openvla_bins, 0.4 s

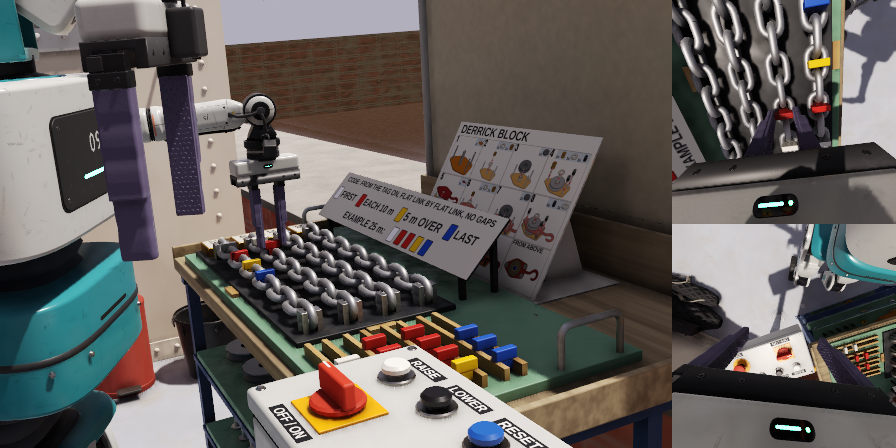R -133 -4 588, 8 97 24, 7 -24 97, 128. L -128 32 1489, 8 97 24, -91 16 -38, 33. Base. Camera 454, -8 -97 -24

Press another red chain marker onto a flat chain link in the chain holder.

128 128 128 128 128 128 255 130 146 133 128 128 128 1 128 128 128
